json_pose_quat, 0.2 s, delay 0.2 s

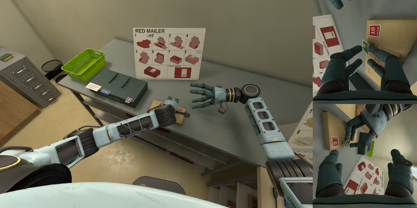R 525 -96 929, -1 96 -27, -8 27 96, 112, tips 18 -66 131, 19 66 131, -19 66 131, -19 -66 131. L 509 -1 849, 70 -11 -71, -70 11 -71, 11, tips 19 14 131, 19 -14 131, -19 -14 131, -19 14 131. Base. Head 10 54. Camera 125 12 1395, 57 11 -81, 18 -98 0
{"right": {"position": [0.525, -0.096, 0.929], "rotation": [0.021, -0.035, 0.798, 0.602], "gripper": 0.112, "thumb": [0.018, -0.066, 0.131], "index": [0.019, 0.066, 0.131], "middle": [-0.019, 0.066, 0.131], "ring": [-0.019, -0.066, 0.131]}, "left": {"position": [0.509, -0.001, 0.849], "rotation": [0.250, -0.601, 0.702, -0.290], "gripper": 0.011, "thumb": [0.019, 0.014, 0.131], "index": [0.019, -0.014, 0.131], "middle": [-0.019, -0.014, 0.131], "ring": [-0.019, 0.014, 0.131]}, "base": [0.000, 0.000, 0.000], "head": [0.181, 0.949]}

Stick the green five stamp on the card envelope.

{"right": {"position": [0.525, -0.097, 0.929]}, "left": {"position": [0.508, -0.002, 0.835], "rotation": [0.208, -0.633, 0.712, -0.224], "middle": [-0.019, -0.013, 0.131], "ring": [-0.019, 0.013, 0.131]}}
